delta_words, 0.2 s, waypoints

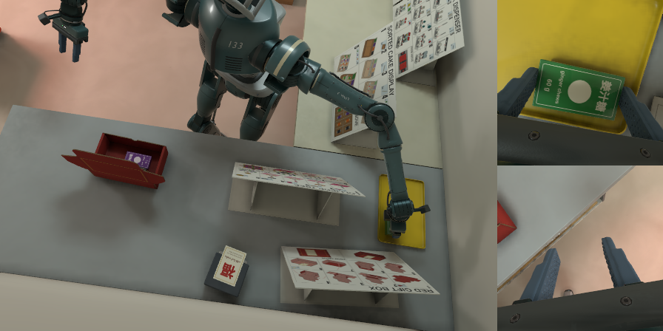R -536 1067 795, -30 87 -40, -80 -1 60, 50. L 646 1276 271, 34 94 -3, -12 1 -99, 94. Base. Camera 1313, 7 93 35, 100 -8 0

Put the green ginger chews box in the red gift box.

R right 0 L left 2 up 48 away 5 tipaway 1 cw 2 close 14 B500500500
